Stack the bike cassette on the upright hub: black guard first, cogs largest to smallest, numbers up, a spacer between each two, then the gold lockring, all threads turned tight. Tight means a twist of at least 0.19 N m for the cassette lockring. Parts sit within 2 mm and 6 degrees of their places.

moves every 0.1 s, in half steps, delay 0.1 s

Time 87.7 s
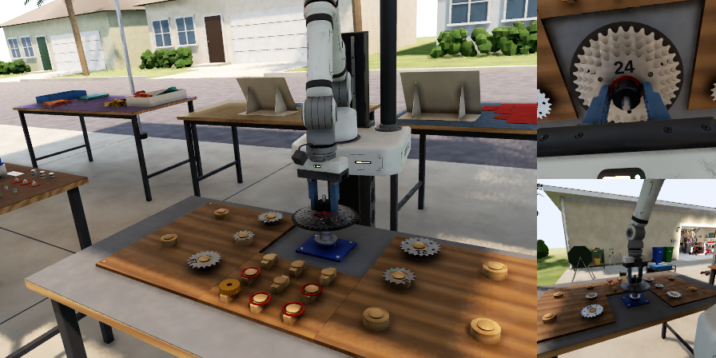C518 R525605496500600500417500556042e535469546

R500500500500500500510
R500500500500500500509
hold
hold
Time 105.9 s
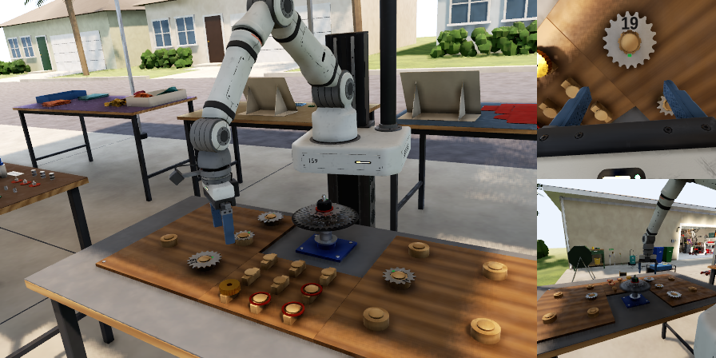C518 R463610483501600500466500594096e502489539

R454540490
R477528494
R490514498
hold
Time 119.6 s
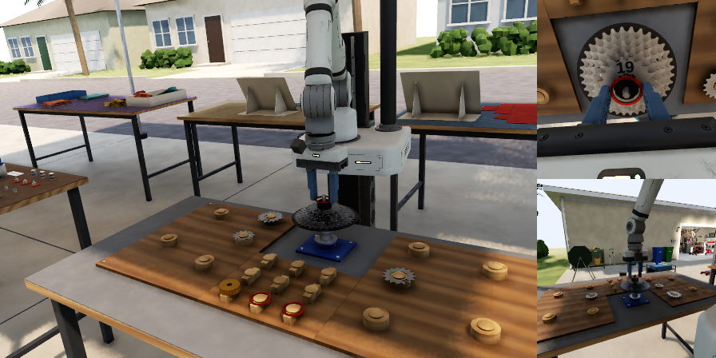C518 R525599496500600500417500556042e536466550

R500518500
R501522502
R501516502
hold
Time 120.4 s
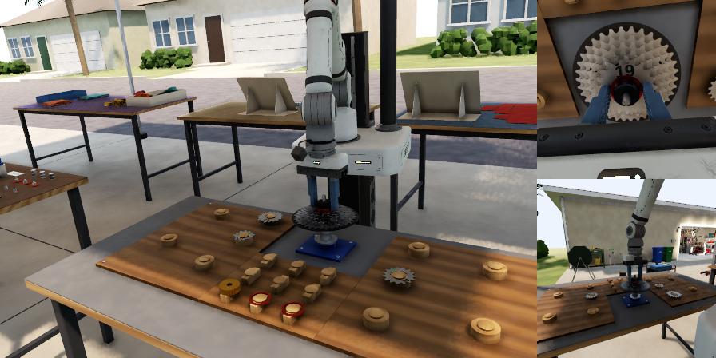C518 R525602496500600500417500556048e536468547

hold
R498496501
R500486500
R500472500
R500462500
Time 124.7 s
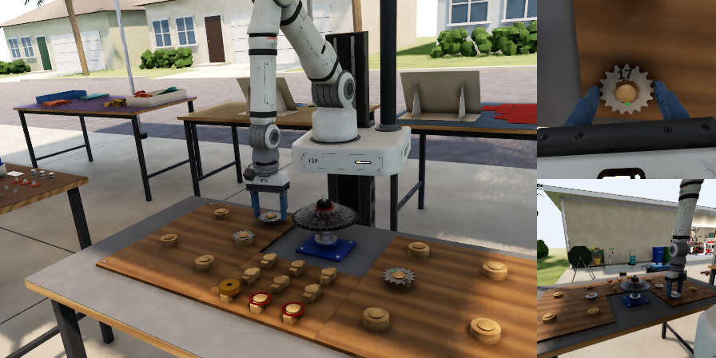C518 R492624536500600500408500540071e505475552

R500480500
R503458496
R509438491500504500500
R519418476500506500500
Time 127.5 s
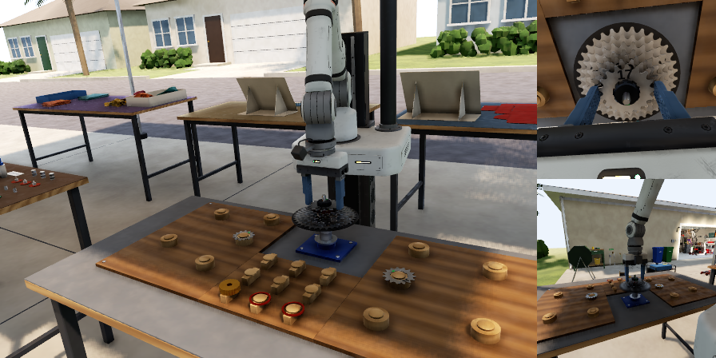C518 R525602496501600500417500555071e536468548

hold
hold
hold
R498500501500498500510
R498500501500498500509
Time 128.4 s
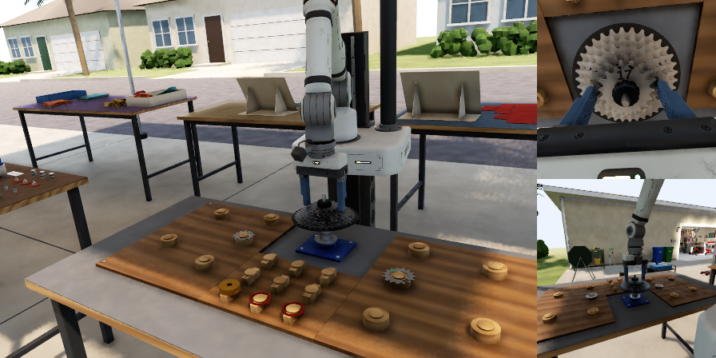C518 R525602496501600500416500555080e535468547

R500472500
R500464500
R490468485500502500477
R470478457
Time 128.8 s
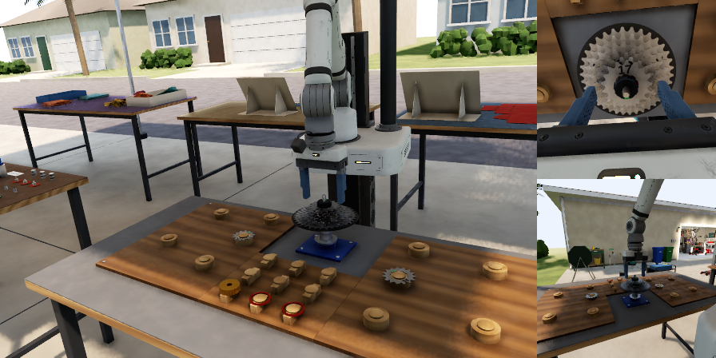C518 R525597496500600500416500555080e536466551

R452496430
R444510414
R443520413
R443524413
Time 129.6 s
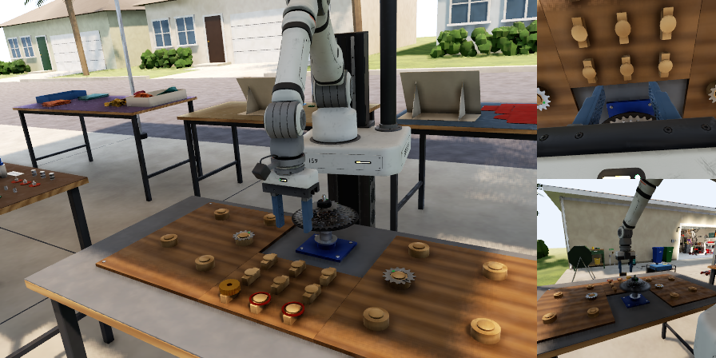C518 R504602464501600501417500555057e526483533

R444536414
R445540416
R448542423
R453544432
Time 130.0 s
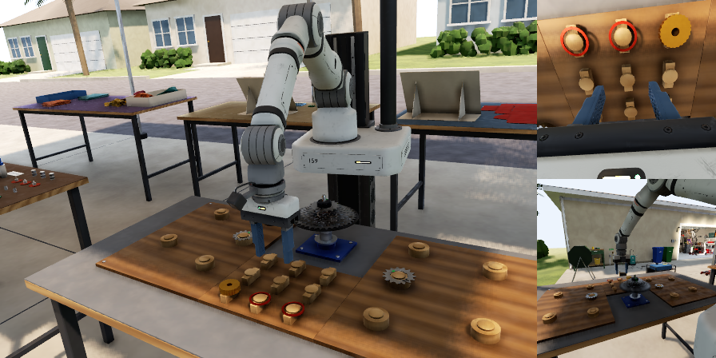C518 R493609447501600500417500556057e519500523

R465542446
R476538463
R487528480
hold
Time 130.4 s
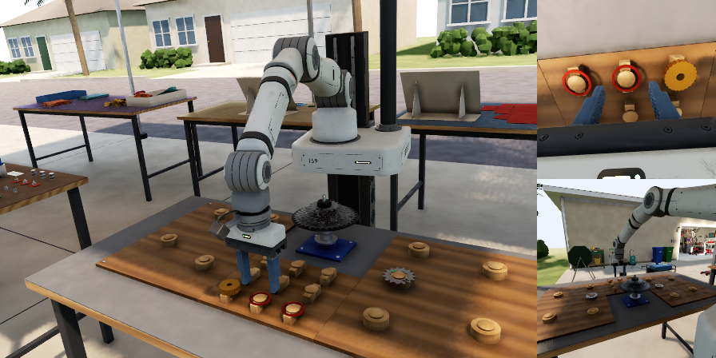C518 R486617437501600500417500556057e515517516

hold
hold
hold
R500510500
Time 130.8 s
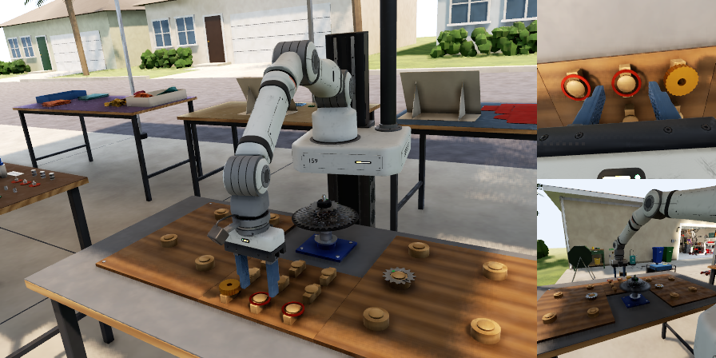C518 R486618437500600500417500556057e514520515

R499522498
R499528498
R499522498
R500512500
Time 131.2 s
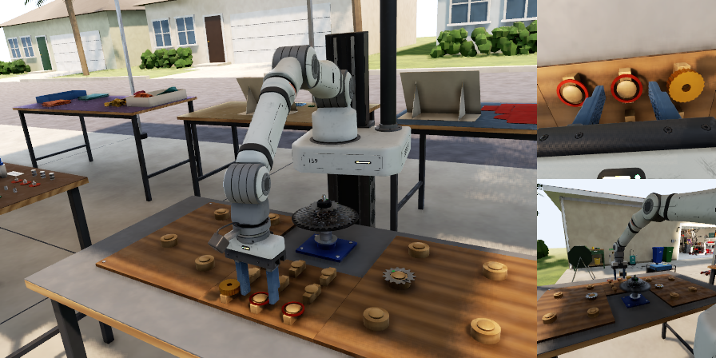C518 R486622436500600500417500556057e514522515

hold
R500500500
R501500502500500500460
R501500502500500500460
R500498500500500500460
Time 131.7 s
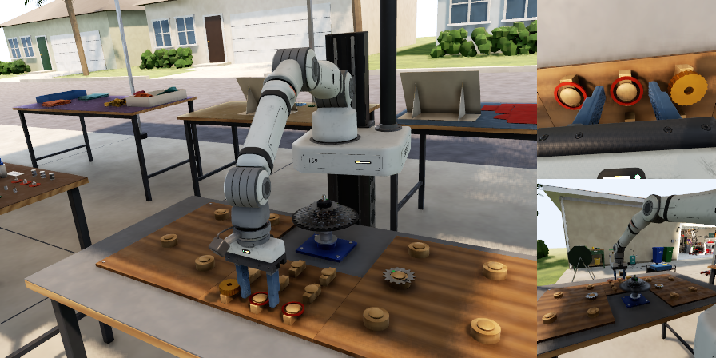C518 R486624437500600500417500556057e514524514

R500498500500500500460
R500500500500500500460
R501500502500500500490
R500500500500500500490
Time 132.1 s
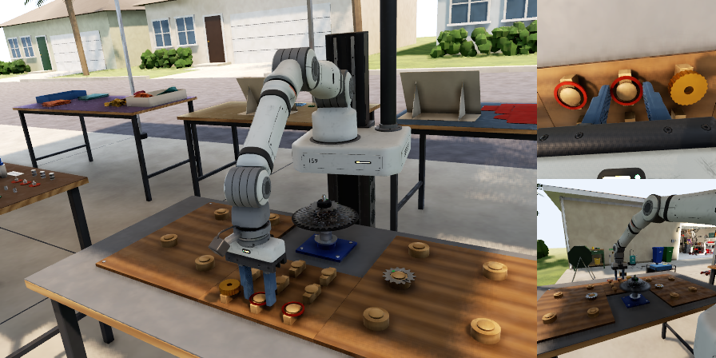C518 R486623437500600500417500556042e514524514

R500500500500500500490
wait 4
R500492500
R501480502
R504454507
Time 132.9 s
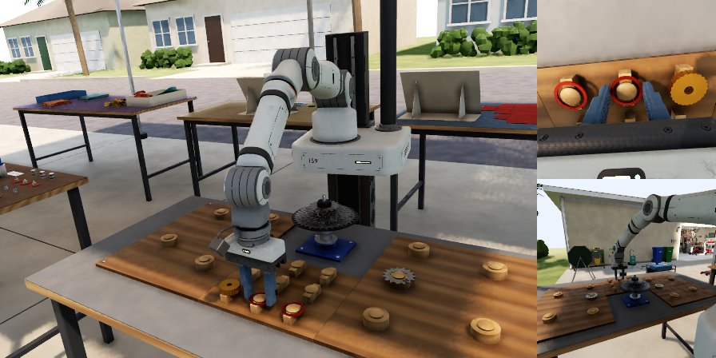C518 R486623437500600500417500556042e514523514

R510434515
R522416534
R536412556
R550418573
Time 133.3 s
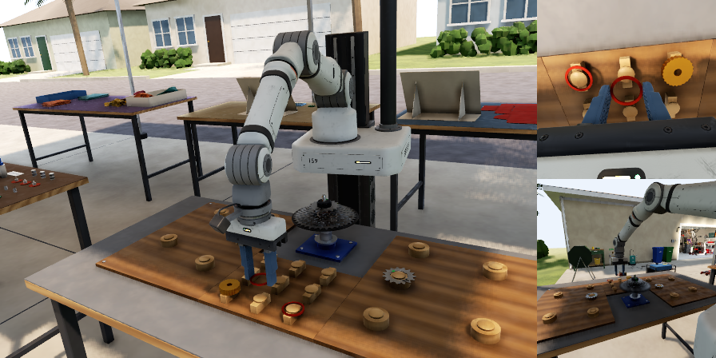C518 R488612440500600500417500556042e516512518

R558430585
R562446592
R564454595
R566464599
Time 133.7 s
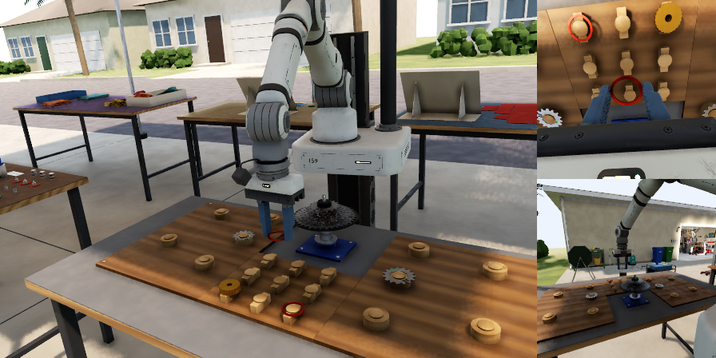C518 R498597456500600499417500556042e523488530

R568470600
R567480602
R566486601
R565496597
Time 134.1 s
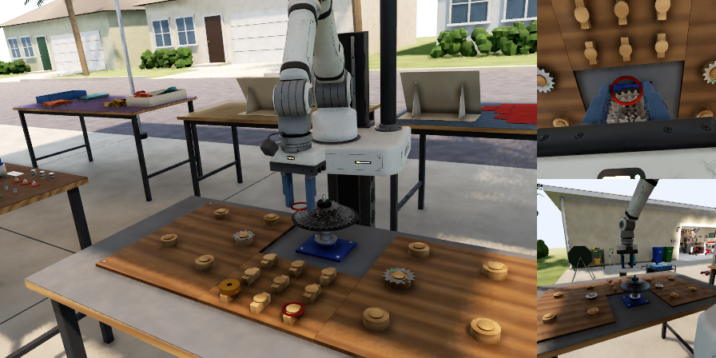C518 R512591476500600499417500556042e530472543

R559504586
R546514566
R530520545
R514516522
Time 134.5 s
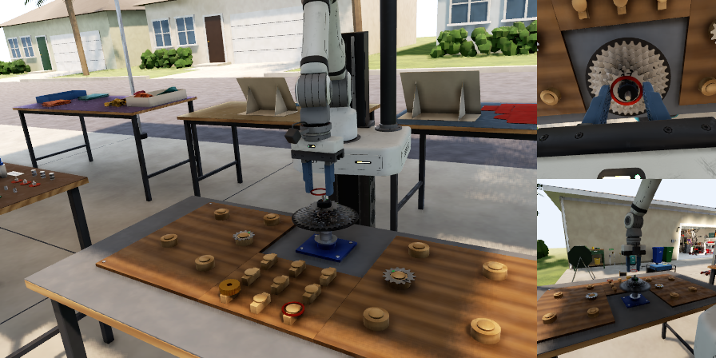C518 R523592493500600499417500556042e536464553

hold
hold
hold
hold
R500510500
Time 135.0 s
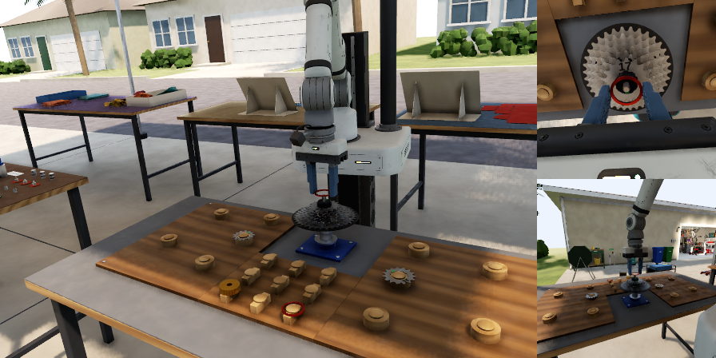C518 R525594496500600500417500556042e537464553

R501518502
R501524502
R500520500
R500516500
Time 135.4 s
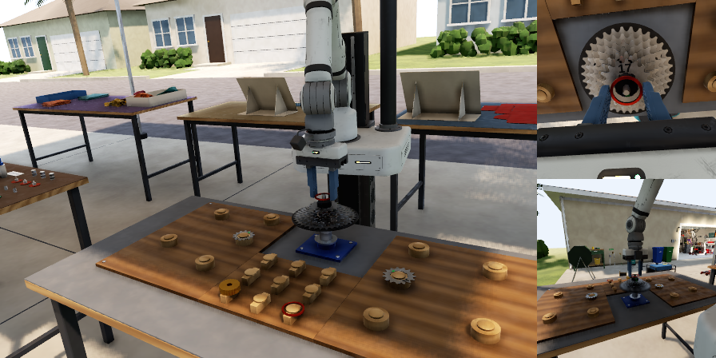C518 R525597496500600500417500556042e536465551

R500512500
R501514502
R501514502
R500510500
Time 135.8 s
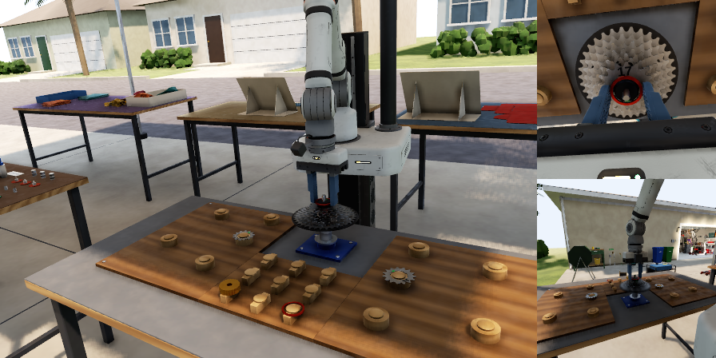C518 R525600496500600500417500556042e536467549

hold
hold
R500500500500500500510
R500500500500500500509
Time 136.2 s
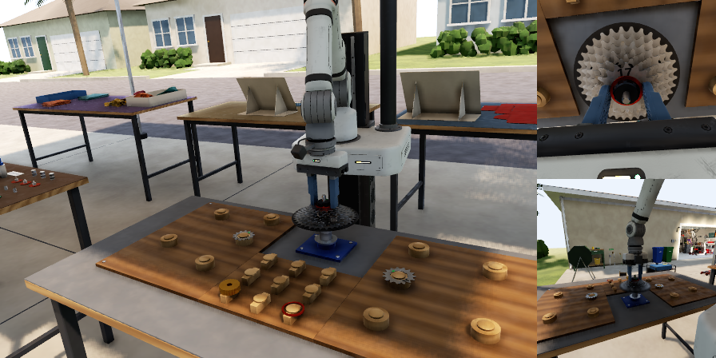C518 R525601496500600500417500556042e536467548

hold
hold
R500496500
R500478500
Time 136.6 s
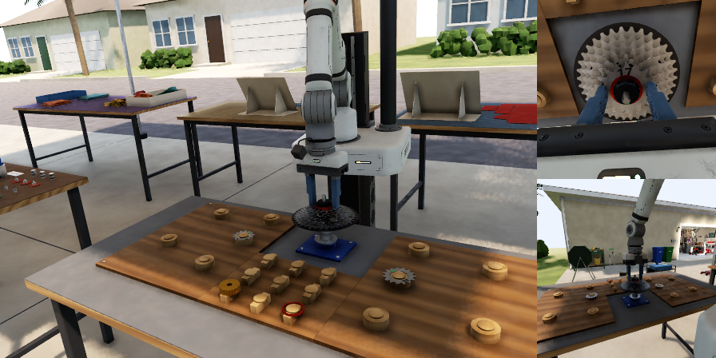C518 R525601496500600500417500556051e536467548

R503458496500498500529
R516452476500490500500
R532462449500480500500
R545486431500470500500
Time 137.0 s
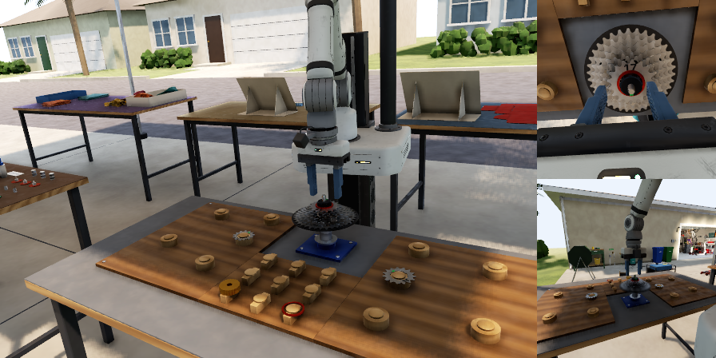C518 R527594493500600500415500552057e537465552

R549504425500462500500
R549514427500458500500
R548520427500458500500
R546526428500458500500
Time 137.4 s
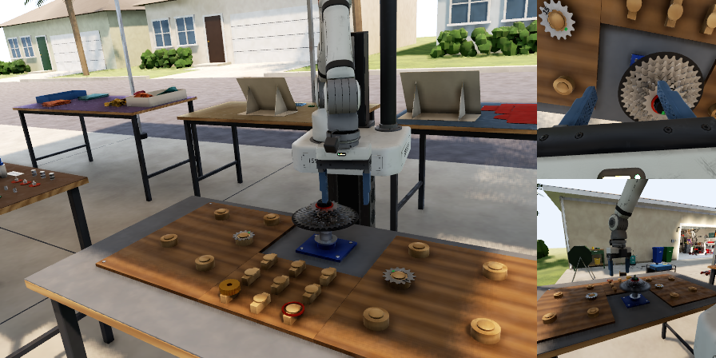C518 R537594478500600500404500529080e542469544

R546528428498458501500
R547532430497458499500
R545536431499458498500
R542540435500458500500
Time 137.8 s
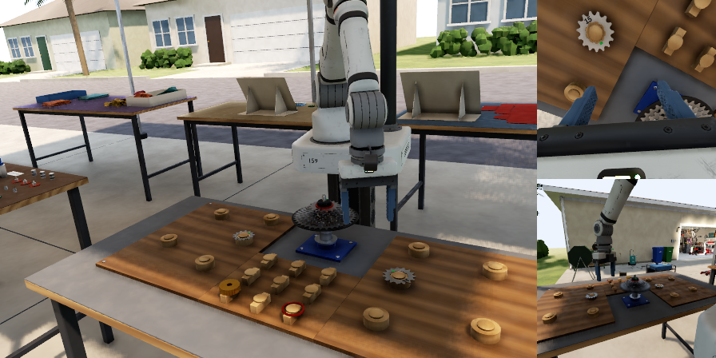C518 R546600464500600500400500500080e546479534

R541546436498460501500
R539552441498462501500
R534558448499466498500
R522558464499478498500
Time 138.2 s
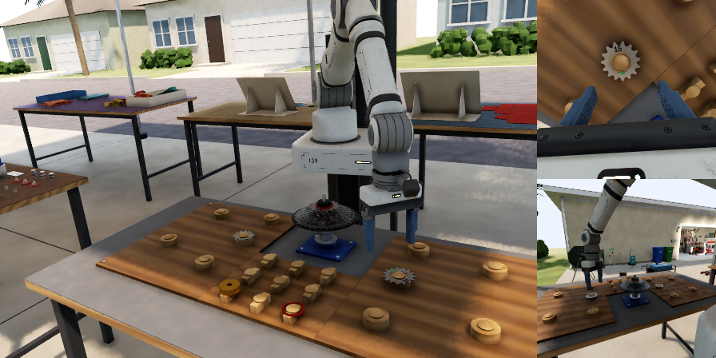C518 R554610452500600500404500472080e551491524

R512550480
R505528493
R502510499
R500500500
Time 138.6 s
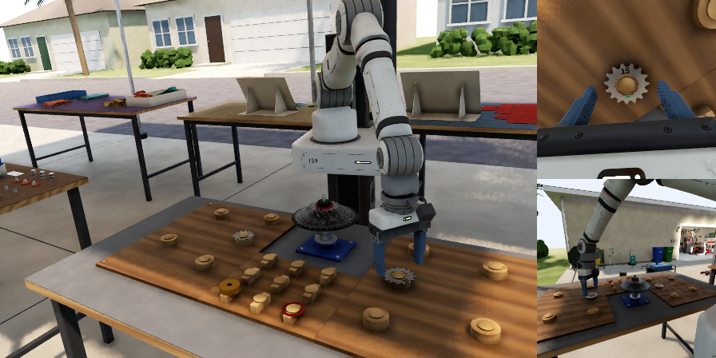C518 R556618448500600500406500466080e552500518

hold
hold
R499510503
R499522503500498500500
R499528503
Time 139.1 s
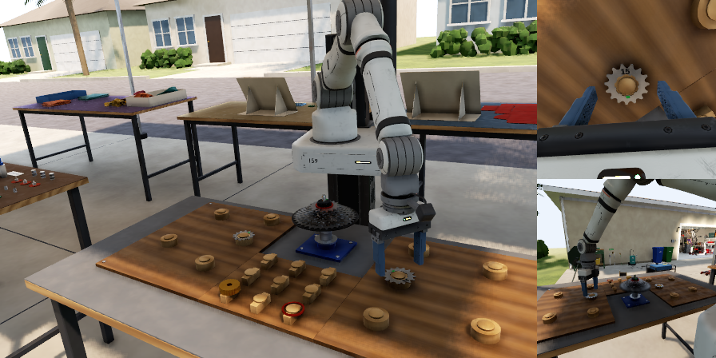C518 R556619448500600500406500466080e552500518

R498524501
R498514501
hold
hold
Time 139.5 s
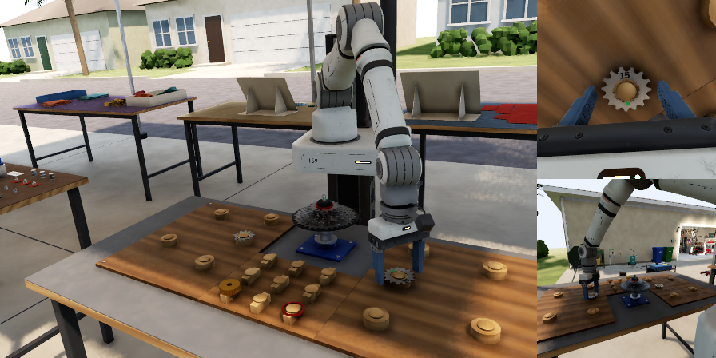C518 R556624448500600500406500465080e552503516

R501498502500500500460
R501500502500500500460
R500500500500500500460
R500500500500500500460
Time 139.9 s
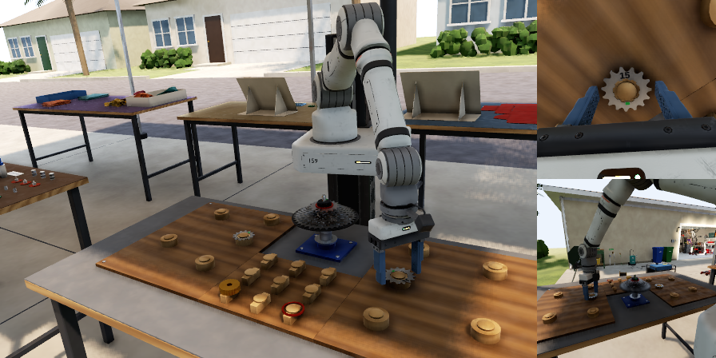C518 R556624448500600500406500465069e552503516

R500498500500500500460
R500498500500500500490
R500500500500500500490
R500500500500500500490
hold
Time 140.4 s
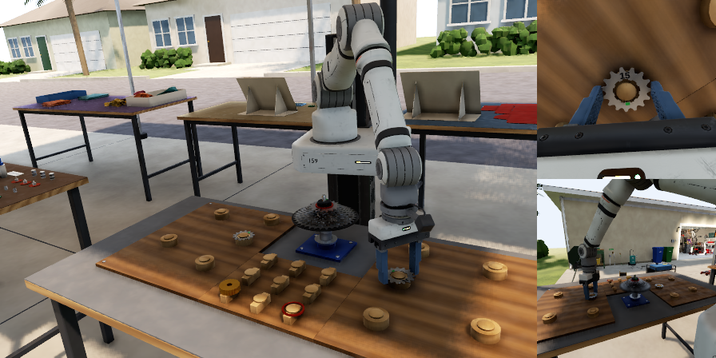C518 R556624448500600500406500465063e552503516

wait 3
R500492500
R500480500
R497458504500506500500
R494440510500514500500
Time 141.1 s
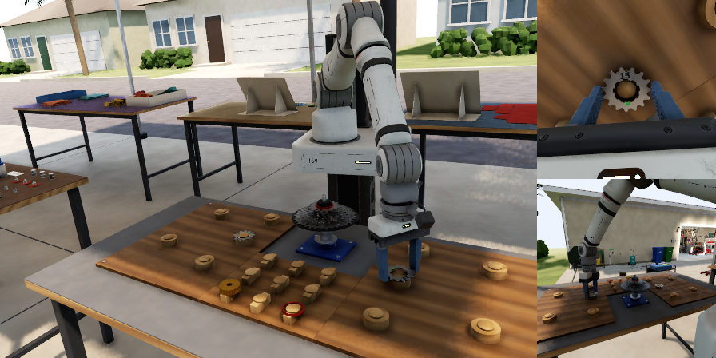C518 R556621448500600500406500465063e552502517

R486428521500524500500
R481426533500532500500
R473430543501538502500
R466436552501540502500
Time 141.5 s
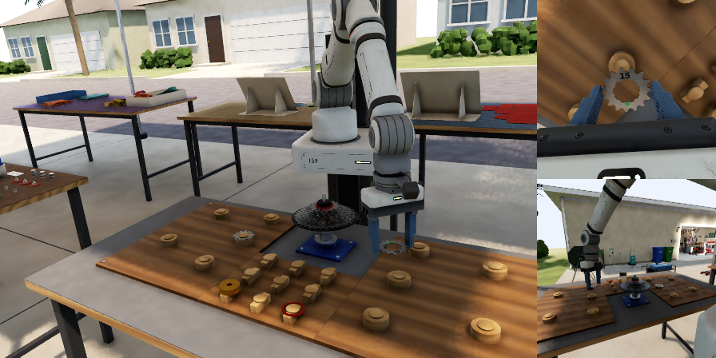C518 R553607453500600499402500483063e551492523

R463446558502538499500
R458454563502538499500
R458462565502538499500
R457466568500540500500
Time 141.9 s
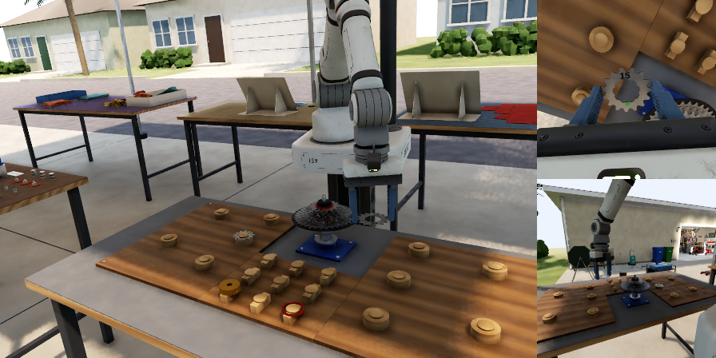C518 R545597464500600500400500510063e547479533

R454472572500538500500
R452478573500538500500
R452484573503538501500
R454490572503538501500
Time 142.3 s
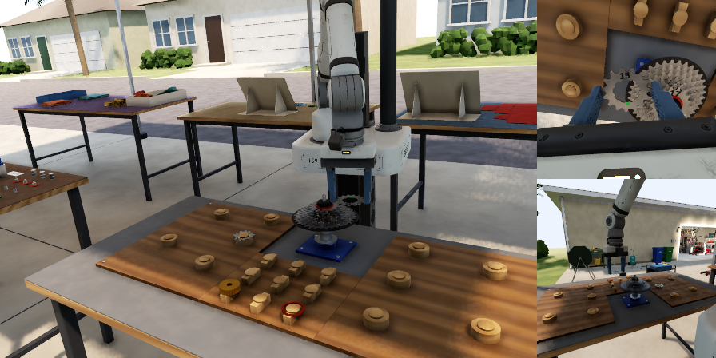C518 R536592479500600499407501536063e543470544

R454496572500534500500
R457504568500528500500
R465512554
R477520537
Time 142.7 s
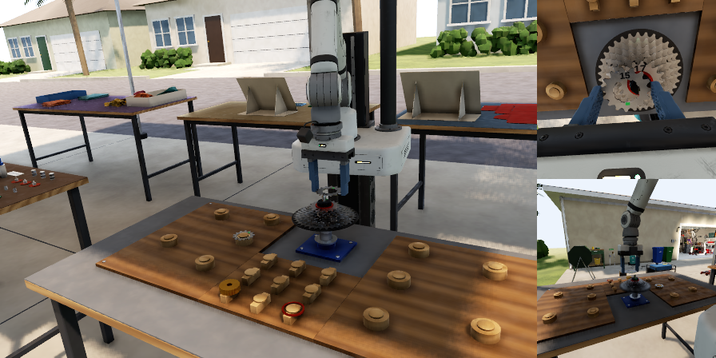C518 R527592493500600500417500556063e538464552

R489516517
hold
hold
hold
R500514500
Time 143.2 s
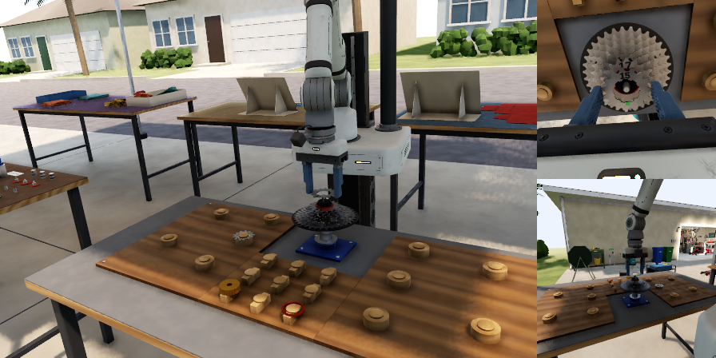C518 R525594496500600500417500556063e537464553

R501528502
R501532502
R501524502
R500516500
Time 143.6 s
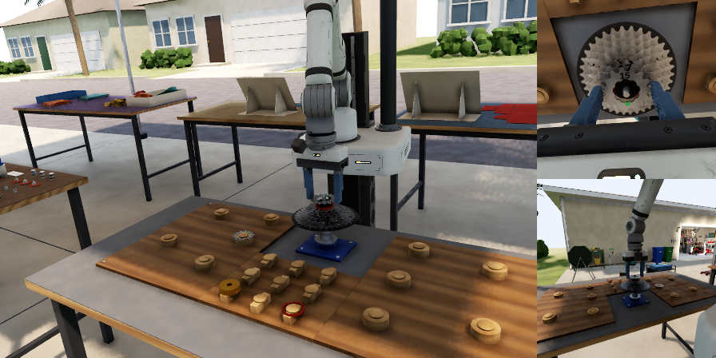C518 R525599496500600500417500556063e536466550

R498512501
hold
R500502500
hold
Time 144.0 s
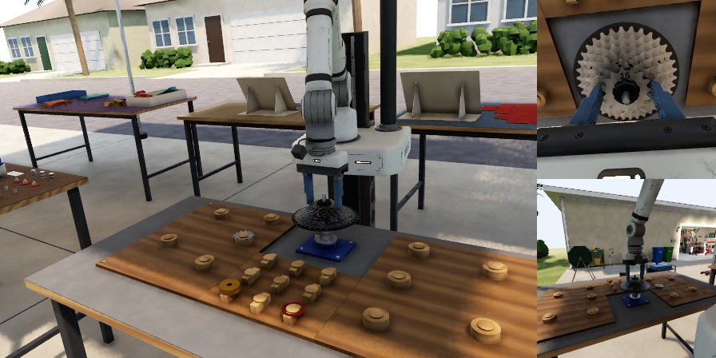C518 R525601496500600500417500556063e536467548

hold
hold
R500500500500500500510
R500500500500500500509
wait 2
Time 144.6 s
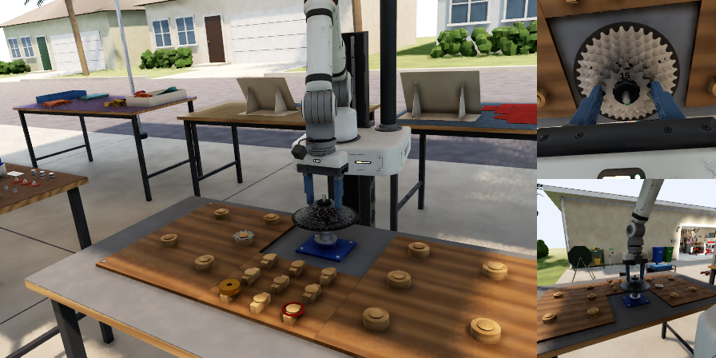C518 R525601496500600500417500556064e536467548

hold
hold
R500488500
R500466500
R493458483500500500485
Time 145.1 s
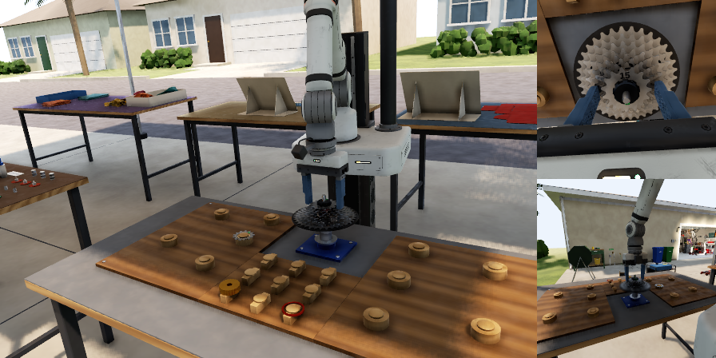C518 R525601496500600500417500556072e536467548

R483470450
R472494417500500500500
R465510399
R464520397
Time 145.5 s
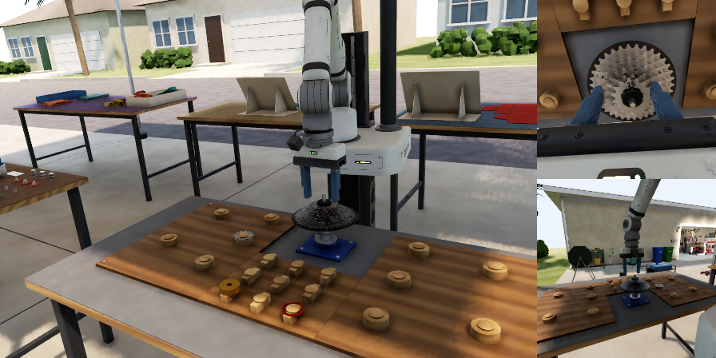C518 R522595487500600500417500556057e535468548

R465522399
R465528399
R465530399
R465532399
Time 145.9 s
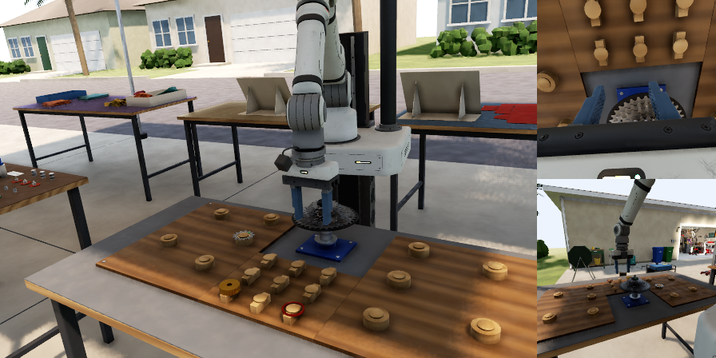C518 R516599469500600501417500556057e531480534

R465532399
R466536401
R467540402
R468544409
